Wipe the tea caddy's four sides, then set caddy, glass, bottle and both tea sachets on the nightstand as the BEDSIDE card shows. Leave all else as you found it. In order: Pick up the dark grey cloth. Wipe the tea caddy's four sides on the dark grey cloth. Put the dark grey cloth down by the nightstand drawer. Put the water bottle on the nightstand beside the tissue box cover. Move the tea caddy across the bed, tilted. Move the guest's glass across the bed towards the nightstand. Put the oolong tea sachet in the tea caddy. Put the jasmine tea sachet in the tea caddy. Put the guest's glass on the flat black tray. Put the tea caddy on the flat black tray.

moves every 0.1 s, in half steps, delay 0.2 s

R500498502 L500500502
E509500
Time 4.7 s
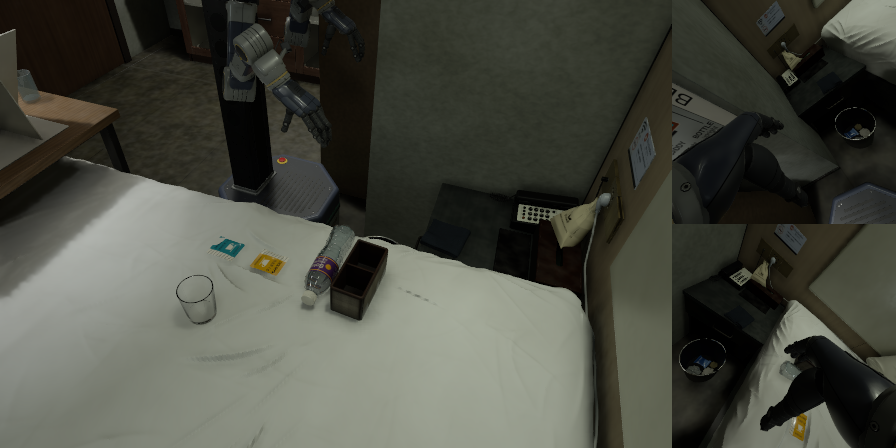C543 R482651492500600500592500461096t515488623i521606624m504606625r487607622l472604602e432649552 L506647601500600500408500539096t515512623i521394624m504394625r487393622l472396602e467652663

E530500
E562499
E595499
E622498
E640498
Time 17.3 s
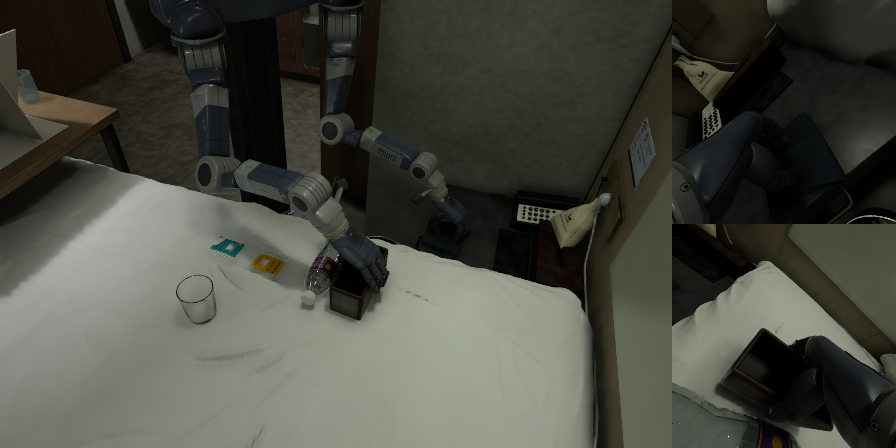C543 R515697417500600500591500459077t516503624i521597626m504593625r487592622l472601604e430667470 L588746500500600500414500552038t515481625i521427625m504428625r488428622l473426609e502687557

Rt502542493i500481500m500488499r500493500l500498501 Li500505500m500505500r500505500l500505500
Rt502543492l500498501 Lt500494500i500506500m500505500r500505500l500505500
Rt502542492r501493500 Lt500494500i500506500m500505500r500505500l500505500
Lt500493500i500506500m500505500r500505500l500505500
Lt500493500i500506500m500505500r500505500l500505500
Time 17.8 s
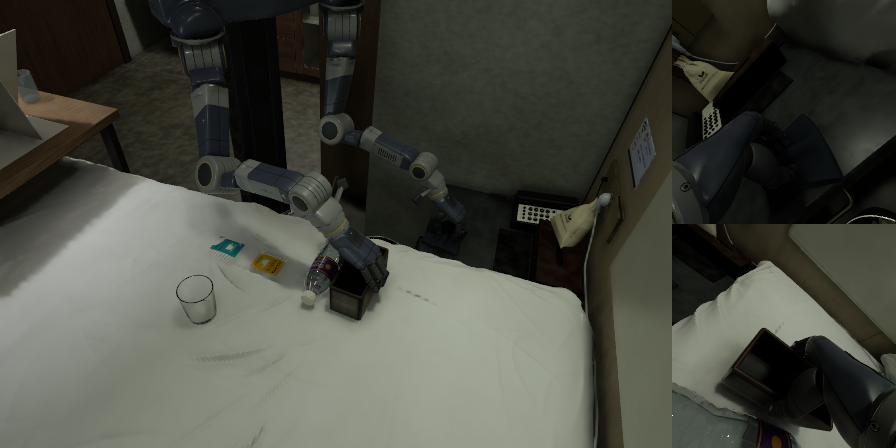C543 R515697417500600500591500459072t516505625i520592626m504592625r487591621l472599605e430667470 L588746500500600500414500552026t515475625i521434626m504435625r488435622l473434609e502687557

Lt500493500i500507500m500505500r500505500l500505500
Lt500492499i500507499m500506499r500505500l500505500
Lt500491499i500508499m500506500r500506500l500505500
Lt501495499i500508499m500506500r500506500l500505500
Li500506499m500506499r500506500l500505500
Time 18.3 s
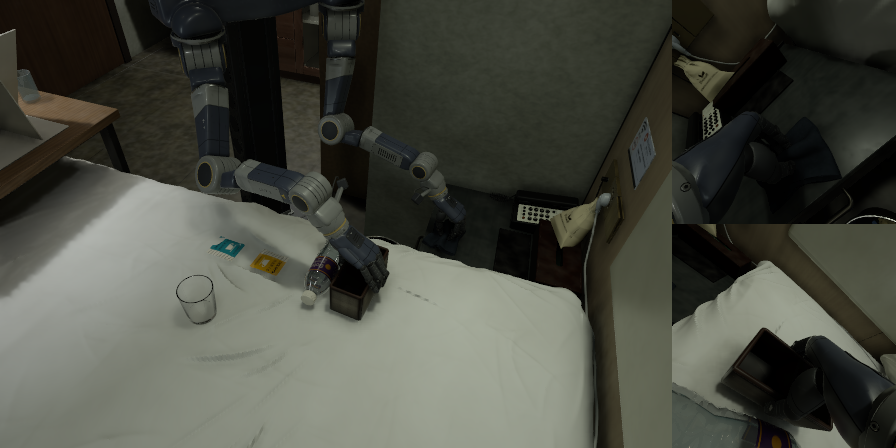C543 R515697417500600500591500459072t516505625i521592626m504592625r488591621l472599605e430667470 L588746500500600500414500552013t514470626i521441626m504441626r488443622l472442609e502687557

Rt500542493m501488499 Li500502499m500508499r500506499l500506500
L497506503t502480494i499510496m500505497
Lt504465486i499518493m500508495l501502500
Lt506453476i498525488m501512492
Lm501512494r500501500
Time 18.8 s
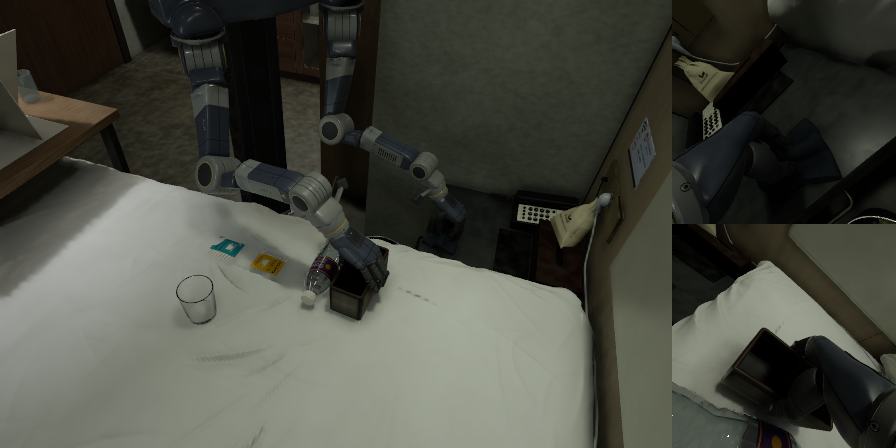C543 R515697417500600500591500459072t516505625i521592626m504592625r488591621l472599605e430667470 L588746500501600500414501552010t515470626i521445626m504446627r487451622l472450609e502687557

Li496522489m501512494
R499494501 L499498501i497523489l500501500
R500484503 L499482501i497524489m501513494r500502500
R501468501 L499454501t506456477i498525488
R500448500 L499420501
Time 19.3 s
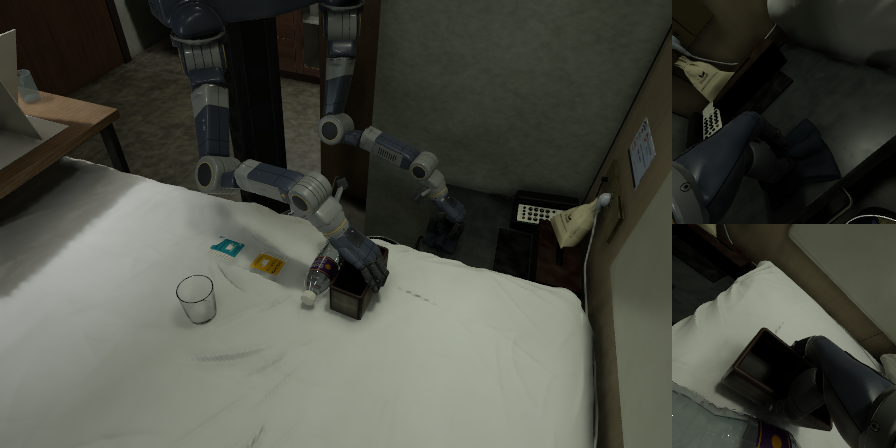C543 R515697417500600500591500459072t516505625i521592626m504592625r488591621l472599605e430667470 L588746500500600500414500552006t515466625i521446626m504445626r487451622l473451610e502687557

R499434501 L499396501e496490479
R499428501 L500386503e499486467
R497432503 L497384503e502484462
R494438503t499542492l501499500 L493382504e505480459
R490448504 L487382507e505478456
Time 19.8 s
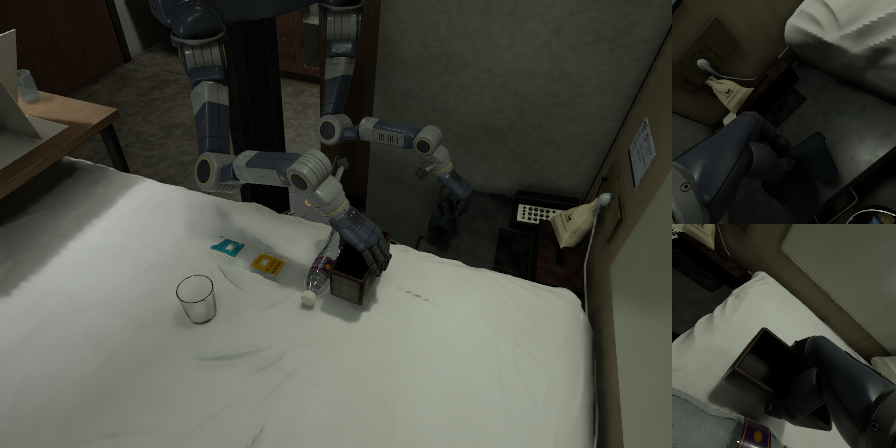C543 R515682417500600500591500459072t516505625i521592626m504592625r488591621l472599605e431663466 L588721500500600500414500552005t515466625i521446626m504445626r487452622l473451609e500686554

R484460507 L479382510e506476455
R480470508 L473384513e505472453
R477474508 L470384513e507466448
R477474511 L470384513e510460442
R479474510 L470386513e515452441
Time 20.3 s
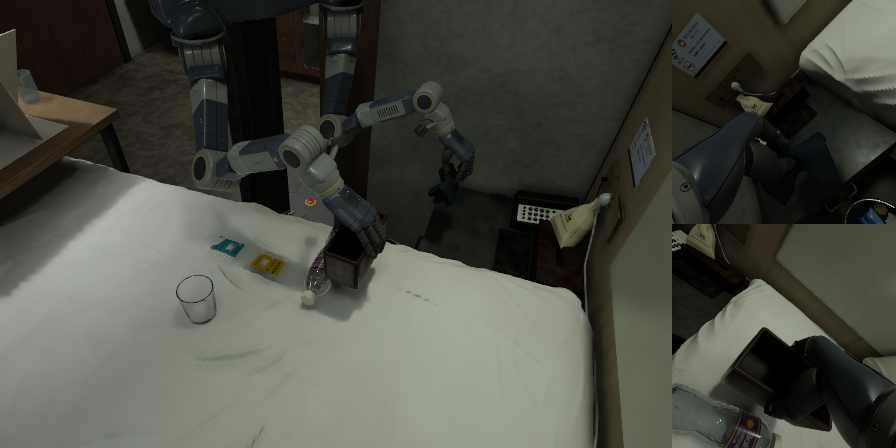C543 R511671418500600500591500459072t517505625i521592626m504591625r488591622l472599605e431659463 L583690502501600500414501551005t515466625i521446626m504445626r487452622l473451609e501680544

R479476510 L470386513e517444438
R479476510 L470384513
R479476513499494499500e484496496 L469392508500502503500e512428438
R482478515493486493500t498542492i501483500e477504500 L465406501499506504500e485414436
R486484523485472487500 L456426487497510506500e461412443
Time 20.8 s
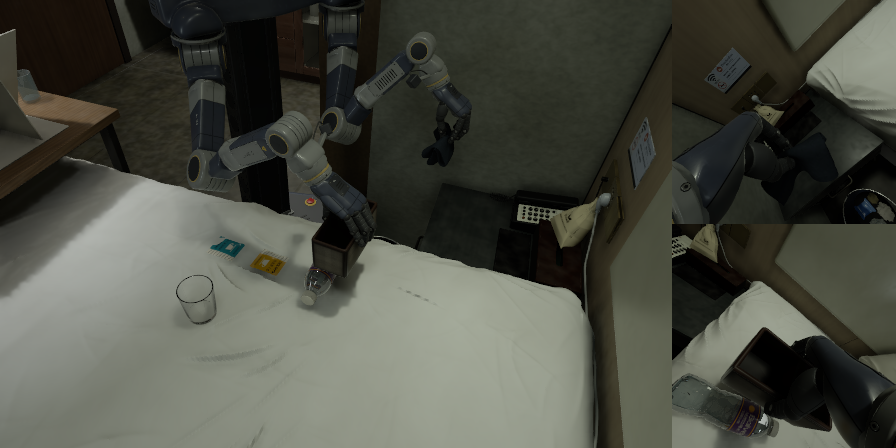C543 R505664421500600500591500459072t517505625i521592626m504591625r488591622l472599605e428659463 L574659505500600500414501552005t515466625i521446626m504445626r487452622l473451609e504667528

R490490530478458480500 L449452471494516508500e447422460
R491492534473446476500 L447470463493520510500e438432474
R493496535471442473500 L445478459493522510500e435436483
R494498534469440471500 L442480456493522510500e436436490
R494498534469438471500 L441480454491522511500e436434495
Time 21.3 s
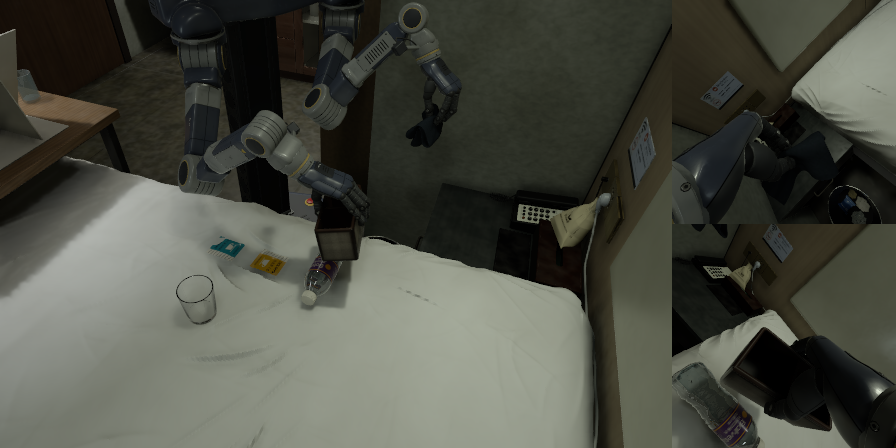C543 R503661427520597485598479496072t516505625i521592626m504591625r488591622l472599605e420665467 L561644498493600495422498563005t515466625i521446626m504445626r487453622l473451609e493646516

R494496534468438470500 L444482454491522511500e439432501
R494498534468438470500 L445482456491522511500e443430505
R494498531468438473500 L444480454491524511500e452438508
R496498530468438473500 L442480456491524511500e469458508
R497498531468438473500t497542492l500499501 L442482456490522510500e480476508
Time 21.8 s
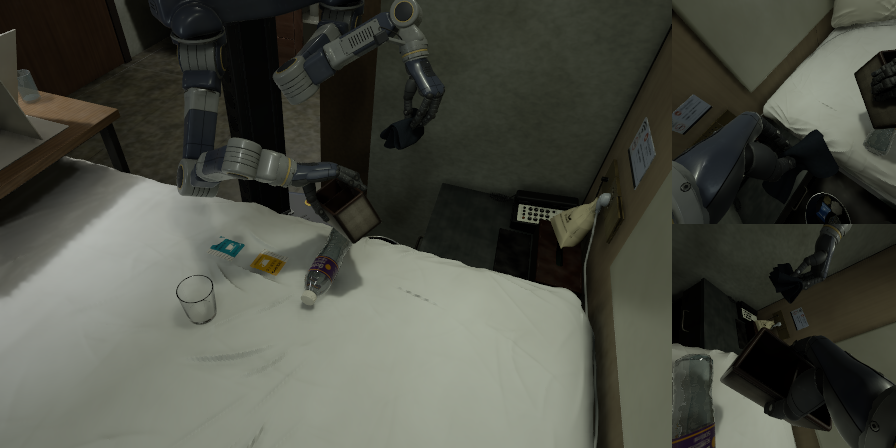C543 R503661436556580479573463557072t517505625i521592626m505591625r488591622l473599605e415672474 L545639485481598490438496578005t516466625i521445626m504446626r487453622l473451609e476628515

R497500531469438471500 L445482456490522510500e482484507
R498498530468438470500l499500500e510492487 L445482456491522511500e486480506
R498498527468440470500l499502499e523476478 L442482456491522511500e489480506
R498496527468440473500e516478487 L444482457490522513500e489482506
R500498525469442474500t499541493l500503499e521462470 L448482459491520511500e493482504
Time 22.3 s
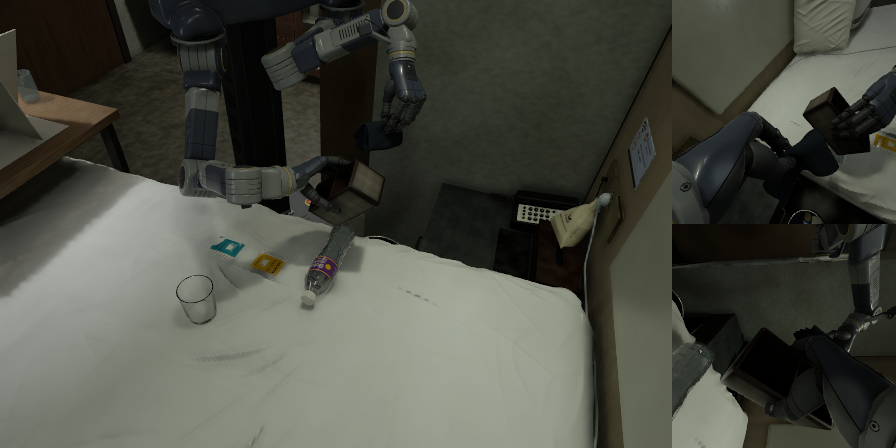C543 R503660444582557499519475595072t515505625i522592626m505592625r488592621l472599605e418671471 L528634472469594488456497590005t517466625i521445627m504446626r487453622l473451609e469620518

R503498523473450479500e509458466 L455484466493518510500e494484503
R501496516482466484500i500483501l500499501e499462470 L469490477494512506500
R499498510489480491500l500497501e496474482 L483494489496508504500
L493494496
Rt500541493m500486500r500491501l500501499
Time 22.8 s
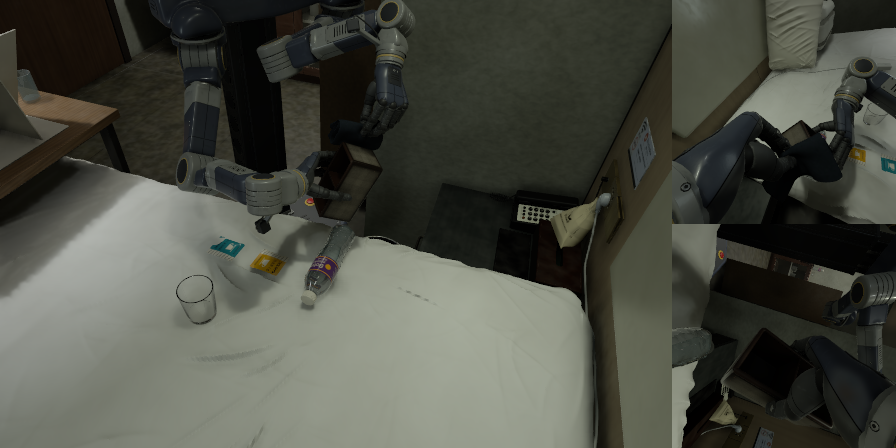C543 R503659450587543525473498596072t515505625i522592626m505592625r488592621l472601604e421662464 L516630463460591488471500596004t518465625i521445627m504447625r487453622l473451609e466616519

Rl500492504 Lt503457477
L501500504
Rt501541493m499486499r500493500
R501498504t499542493m499487499l501499500
L501500504
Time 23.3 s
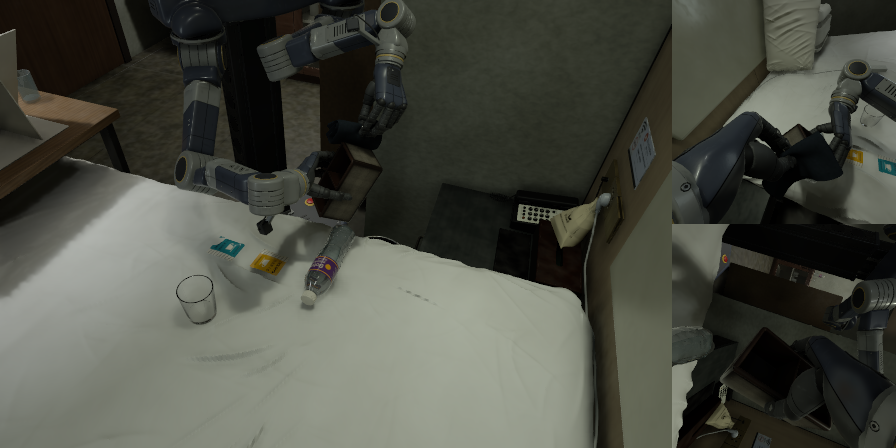C543 R503659450587543526472500596072t517505625i522592626m505591626r488591622l471597606e420660463 L516630462459590488472500596004t518465625i521445627m504447625r487453622l473451609e467615519

R501498504t496542493m500488499r500494500l502499500
hold
hold
R504500501501500499500 L496510504497498500500
R506504500504502499500t495542492l502498501 L492522500494498500500
L496524482
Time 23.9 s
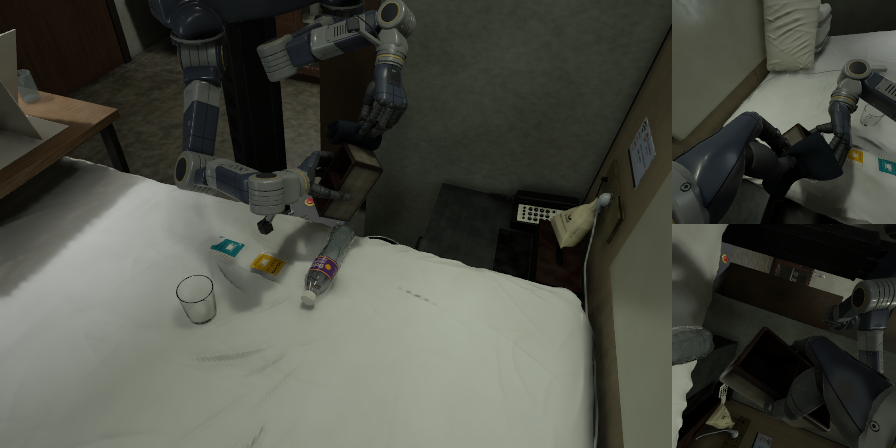C543 R503659451587543526472500596072t518504625i522592626m504591626r488590622l472597606e421660463 L516630462459590488472500596004t518465625i521445627m504447625r487453622l473451609e467615519

L503518460497500500500
Rl502499500 L515510444
L520504435i498527487
L525502437e541490479
L527504448e538492482
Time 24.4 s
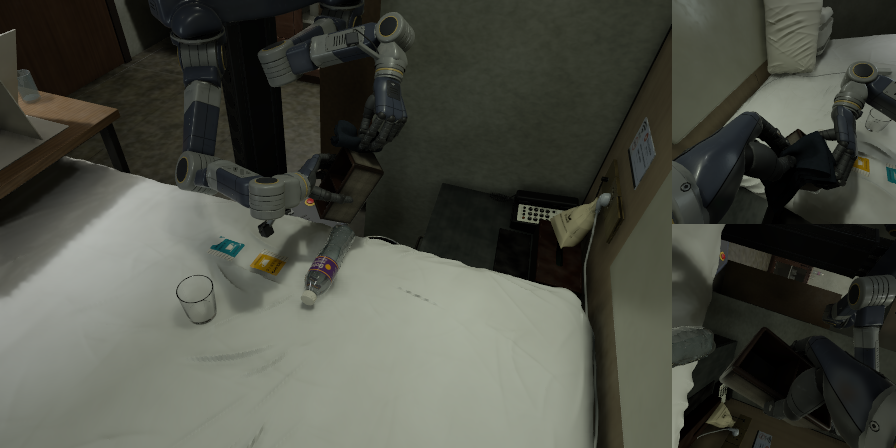C543 R504660450587542526473498596072t517504625i522592626m505591626r488591622l473598606e421661463 L516635454459590485471503596004t518465625i521444627m504446626r487453622l473451609e468618518

L531510478e533500488
L534516512e518506493
Rt494542492l501498501 L517514543
L494508562
L478504572
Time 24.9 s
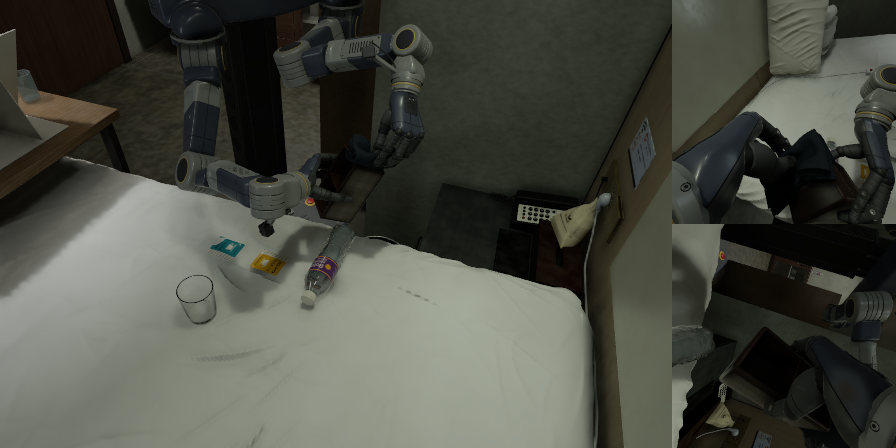C543 R504660450587542526473498596072t517504625i522592626m505591626r488591622l473598606e421661463 L524637445459590485471503596004t518465625i521444627m504446626r487453622l473451609e477617514

Rl501500500 L475504572
L480504554
L487504527
L502502484e507492496
L512500449e524490487
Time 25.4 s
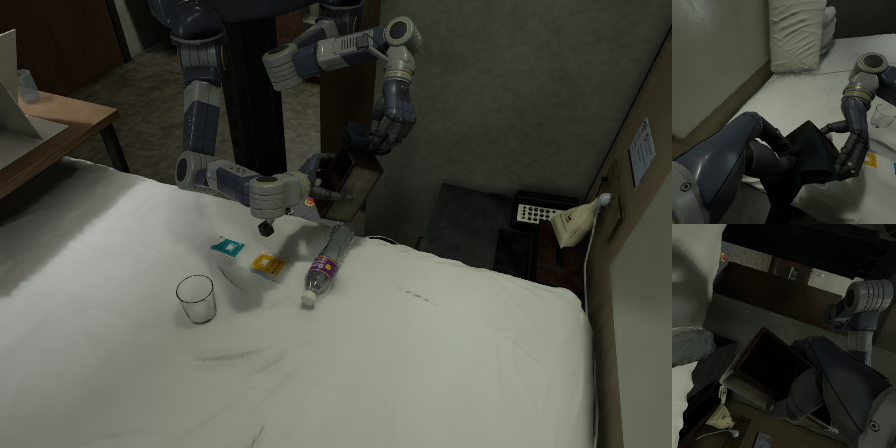C543 R504660450587542526472498596072t514505625i522592626m505592626r488592622l473600605e421661463 L521638461460590484470504595004t518465625i521444627m504446626r487453622l473451609e469620518

Rt498542493l500499501 L517498429e538490482
L520496429e541490482
L523484441e545484481
Re503500500 L529468455e547476485
L531456475
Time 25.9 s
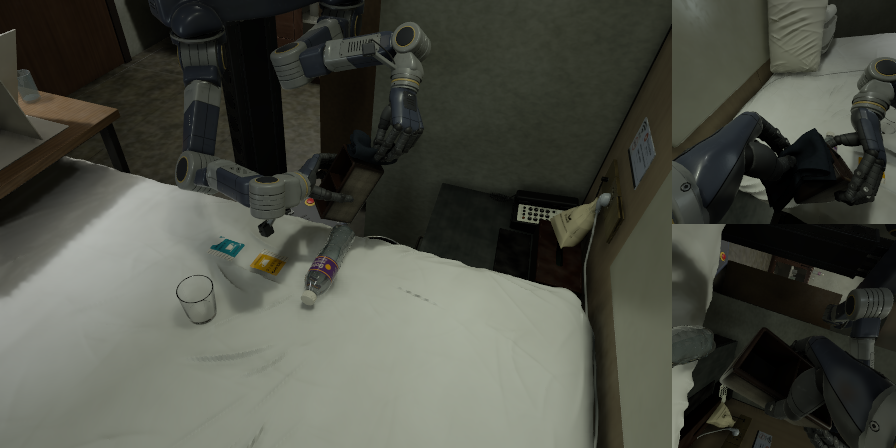C543 R504660450587542526473498596072t516505625i522592626m505592626r488592622l473599605e421660463 L524637448459590485471502596004t518465625i521444627m504446626r487453622l473451609e476618515

L527454490
L516468499
hold
hold
Rt499542493i499484501l501498501
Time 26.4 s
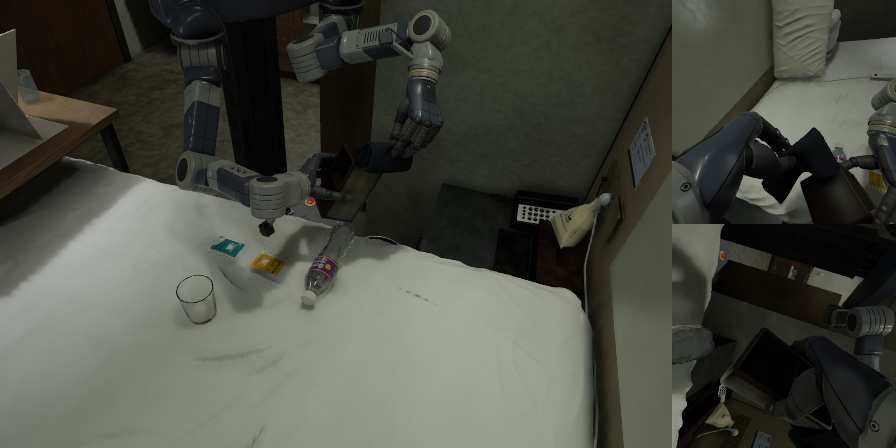C543 R504660450587542526473498596072t515505625i522592626m504592626r488592622l473599605e421661464 L531628441459590485471503596004t518465625i521444627m504447626r487453622l473451609e485611512

hold
hold
hold
hold
hold
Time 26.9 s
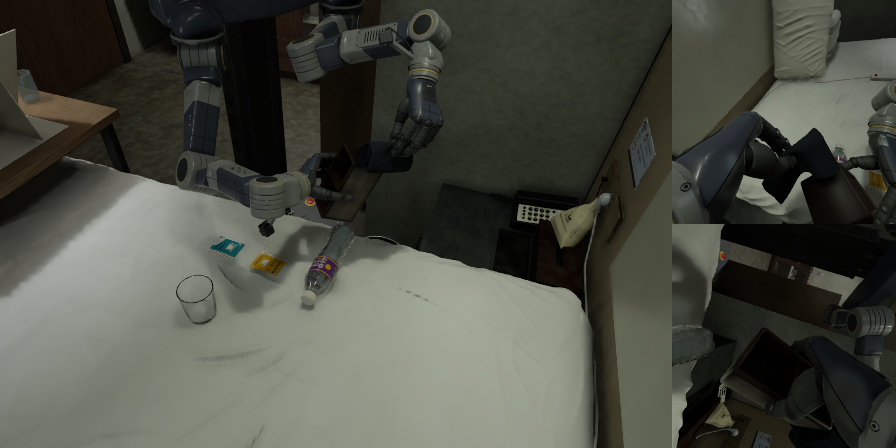C543 R504660450587542526473498596072t515505625i521592626m504592626r488592622l473599605e421661464 L531628441459590485471503596004t518465625i521444627m504447626r487453622l473451609e485611512

hold
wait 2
R499496504517508506500 L494500506494496497500
R499494504537518512500l500499500 L489500506487492496500
R497494506552526516500 L483500508483490494500
R496494507561530519500e483538531 L480502508480488491500
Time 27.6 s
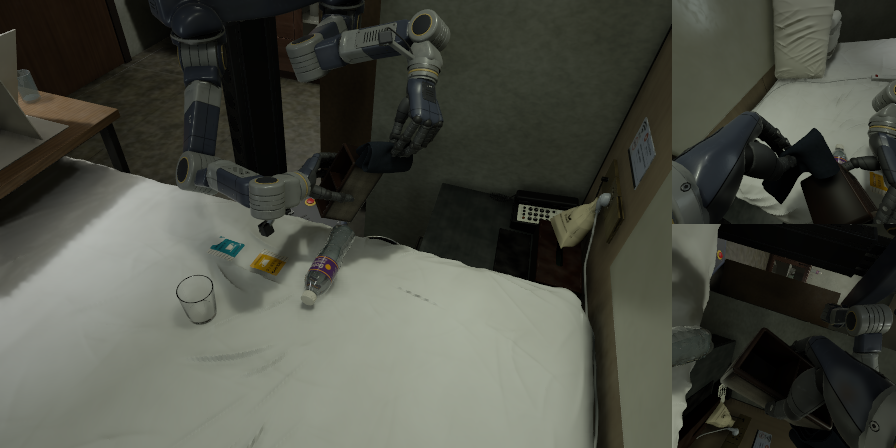C543 R504660450587542526475493597072t515505625i521592626m504592626r488592622l473599605e421661464 L530629441460590483470505595004t518465625i521444627m504446626r487453622l473451609e483612512

R497494508565532520500l500498501e477544537 L480504508482490493500
R499494507568534520500e477546545 L480504508486492494500
R501496507568534520500 L482508507m501513493
R504496507565532520500 L482512504499498499500
R504498507559528517500 L482516501m500513493
